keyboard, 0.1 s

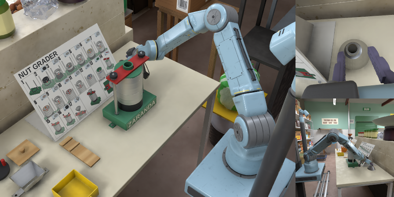R -109 1022 1276, -72 60 35, 44 0 90, 42. Base. Camera 1091, 0 70 71, 100 0 0

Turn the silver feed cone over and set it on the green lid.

> a4 f4 w2
